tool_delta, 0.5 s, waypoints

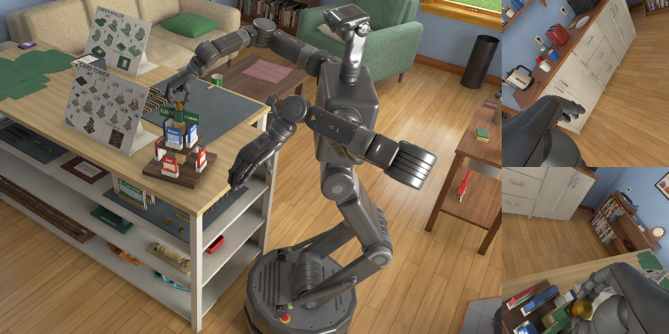R -211 875 1531, 0 100 0, -100 0 -9, 23, tips 15 28 124, 24 66 126, 6 67 126, -10 41 57, -21 40 52. L 54 768 972, 0 100 0, 89 0 45, 96, tips 15 12 123, 21 -106 124, 4 -106 125, -13 -107 122, -28 -104 102. Base. Camera 1183, 4 60 80, 100 -7 0

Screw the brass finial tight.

R499500500500500626485t500507499i499496499m500496499r500501499l500501499 L500500500 B500500500
